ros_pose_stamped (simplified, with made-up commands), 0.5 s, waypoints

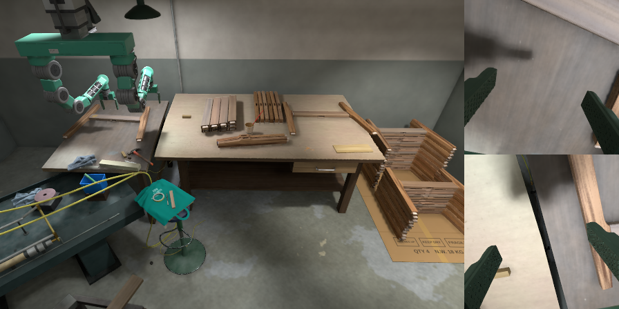R 409 -243 1077, 0 0 -100, 0 100 0, 104. L 456 130 1001, 0 0 -100, 0 -100 0, 104. Base. Camera -1692 -849 2122, 80 -1 -60, -2 -100 0
right_pose: {position: {x: 0.4088, y: -0.2432, z: 1.0772}, orientation: {x: 0.000, y: 1.000, z: 0.000, w: 0.000}}
right_gripper: {position: 0.1040}
left_pose: {position: {x: 0.4564, y: 0.1300, z: 1.0009}, orientation: {x: 1.000, y: 0.000, z: 0.000, w: 0.000}}
left_gripper: {position: 0.1040}
base: {forward: 0.0000, left: 0.0000, turn_left: 0.000}

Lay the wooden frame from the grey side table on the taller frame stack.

right_pose: {position: {x: 0.4102, y: -0.2423, z: 1.0775}, orientation: {x: 0.000, y: 1.000, z: 0.000, w: 0.000}}
left_pose: {position: {x: 0.4578, y: 0.1311, z: 1.0015}, orientation: {x: 1.000, y: 0.000, z: 0.000, w: 0.000}}
base: {forward: 0.0488, left: 0.0211, turn_left: 0.240}
